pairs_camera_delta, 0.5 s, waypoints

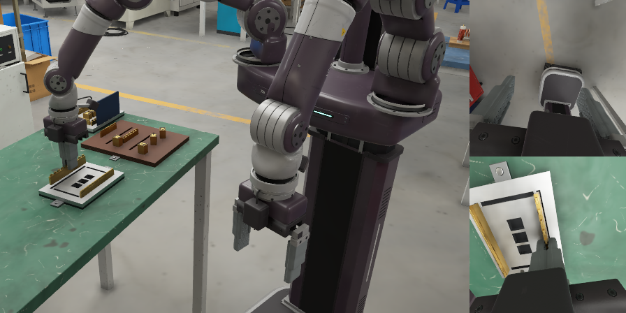R -417 16 1236, -5 88 46, -92 -23 33, 4. L 49 157 770, -5 89 46, -73 -35 59, 94. Base. Camera 1459, 5 -89 -46

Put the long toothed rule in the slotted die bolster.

R: position x=-2 y=+8 z=+4 grip=-4 | L: position x=+0 y=+0 z=+0 | base forward=+0 left=+0 turn_left=+0.0
